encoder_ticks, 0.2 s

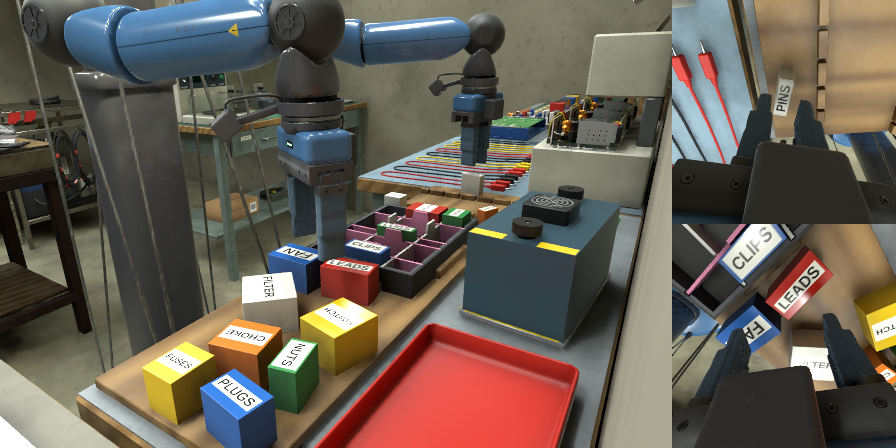R joints -10 -3 97 0 -94 -47, 411 -159 88, 0 0 -100, 84 -54 0, 70. L joints 20 4 88 0 -92 -38, 441 345 84, 0 0 -100, -32 -95 0, 24. Torso joints 845. Base. Camera 699 -567 281, -51 79 -34, 85 53 -3
1939,2011,3157,2051,978,1509,70,2272,2097,3052,2047,996,1615,24,845,0,0,2048

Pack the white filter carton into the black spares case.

2033,1985,3176,2051,985,1526,70,2271,2097,3052,2047,996,1616,24,845,0,0,2048
